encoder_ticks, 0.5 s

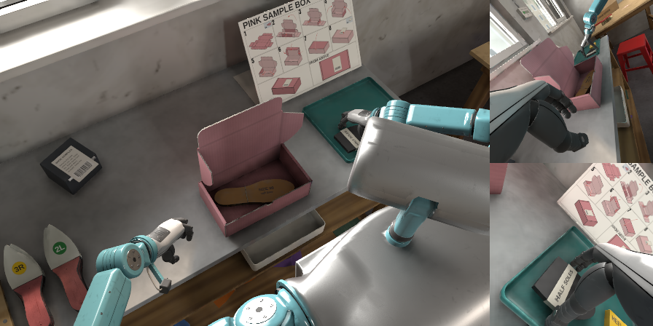R joints 51 68 -69 100 42 -41 46, 507 -375 801, 0 0 -100, 100 5 0, 94, tips 15 -8 124, 21 101 125, 4 101 125. L joints 62 87 -71 124 109 -36 -35, 389 267 935, 2 -19 -98, -56 81 -17, 40, tips 15 -19 124, 21 -74 125, 4 -75 125. Torso joints 294. Base. Camera -69 365 1931, 49 -29 -82, -51 -86 0
2625,2820,1265,3184,2521,1584,2570,94,15,-8,124,21,101,125,4,101,125,2751,3039,1240,3456,3287,1636,1655,40,15,-19,124,21,-74,125,4,-75,125,294,0,0,2048

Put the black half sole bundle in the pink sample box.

2625,2819,1265,3184,2520,1584,2571,70,15,5,125,21,90,125,4,88,125,2752,3039,1240,3456,3287,1636,1656,40,15,-19,124,21,-75,125,4,-75,125,294,0,0,2048
